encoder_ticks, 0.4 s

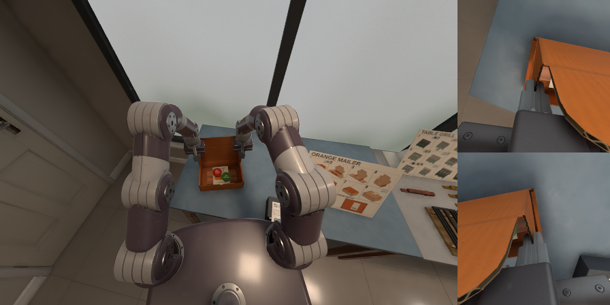R joints -9 28 35 78 -1 36 11, 500 -121 205, 7 0 -100, 0 -100 0, 2. L joints -10 52 -13 106 -2 31 12, 503 114 207, 7 0 -100, 0 -100 0, 2. Torso joints 790. Base. Camera 14 -7 878, 60 -6 -80, -9 -100 0
1943,2368,2443,2931,2031,2456,2170,2,1934,2638,1903,3257,2028,2396,2180,2,790,0,0,2048

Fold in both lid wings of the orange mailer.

1938,2274,2533,3044,2037,2246,2190,0,1933,2584,1952,3394,2049,2167,2181,0,790,0,0,2048
